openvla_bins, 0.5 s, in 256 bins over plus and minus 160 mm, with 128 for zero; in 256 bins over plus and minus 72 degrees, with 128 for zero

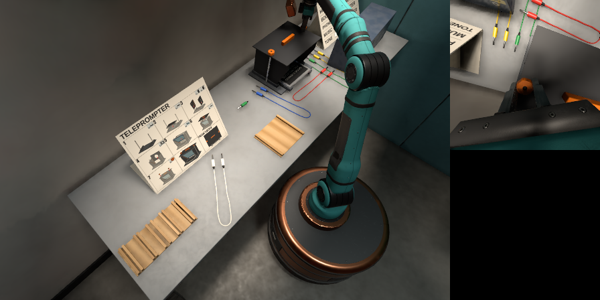R 401 -627 1411, 0 54 84, -22 82 -53, 30. Base. Camera 1058, 0 -54 -84

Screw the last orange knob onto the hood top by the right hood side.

128 128 128 128 186 218 44 128 128 128
